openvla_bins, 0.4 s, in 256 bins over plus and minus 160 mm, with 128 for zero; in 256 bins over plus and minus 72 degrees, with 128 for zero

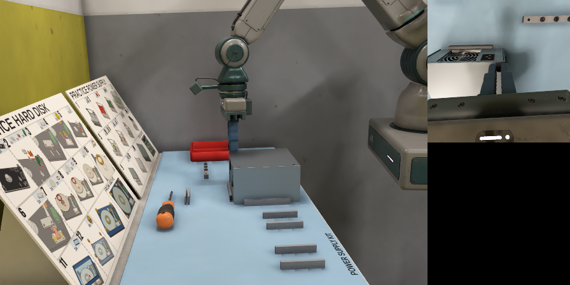R 48 8 1045, 3 97 24, -10 -23 97, 7. Base. Camera 369, -3 -97 -24

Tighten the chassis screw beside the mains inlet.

128 128 128 131 214 148 0 128 128 128
